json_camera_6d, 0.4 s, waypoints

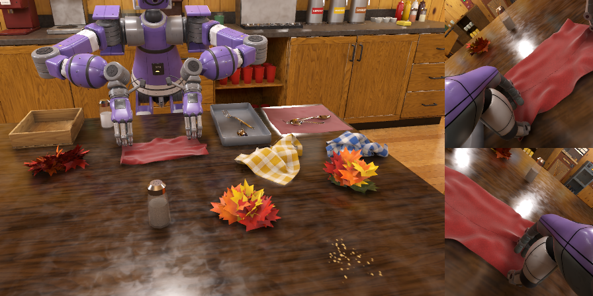R -313 -29 1155, 0 90 43, 24 42 -88, 31, tips 15 24 124, 21 70 125, 4 70 125, -12 71 121. L -111 -53 1206, 1 90 43, -12 -43 89, 30, tips 15 -24 124, 21 -70 126, 4 -70 125, -13 -71 121. Base. Camera 1258, 0 -90 -44
{"right": {"position": [-0.313, -0.029, 1.155], "rotation": [0.972, -0.102, 0.212, 0.236, 0.422, -0.875], "gripper": 0.031, "thumb": [0.015, 0.024, 0.124], "index": [0.021, 0.070, 0.125], "middle": [0.004, 0.070, 0.125], "ring": [-0.012, 0.071, 0.121]}, "left": {"position": [-0.111, -0.053, 1.206], "rotation": [-0.993, 0.058, -0.107, -0.121, -0.430, 0.895], "gripper": 0.030, "thumb": [0.015, -0.024, 0.124], "index": [0.021, -0.070, 0.126], "middle": [0.004, -0.070, 0.125], "ring": [-0.013, -0.071, 0.121]}, "base": [0.000, 0.000, 0.000]}

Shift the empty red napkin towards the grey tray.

{"right": {"position": [-0.314, -0.019, 1.160], "rotation": [0.972, -0.102, 0.212, 0.235, 0.422, -0.876], "gripper": 0.031, "thumb": [0.015, 0.024, 0.124], "index": [0.021, 0.069, 0.125], "middle": [0.004, 0.070, 0.125], "ring": [-0.012, 0.071, 0.121]}, "left": {"position": [-0.111, -0.043, 1.210], "rotation": [-0.993, 0.058, -0.106, -0.121, -0.429, 0.895], "gripper": 0.031, "thumb": [0.015, -0.025, 0.124], "index": [0.021, -0.070, 0.126], "middle": [0.004, -0.070, 0.125], "ring": [-0.013, -0.071, 0.121]}, "base": [0.000, 0.000, 0.000]}
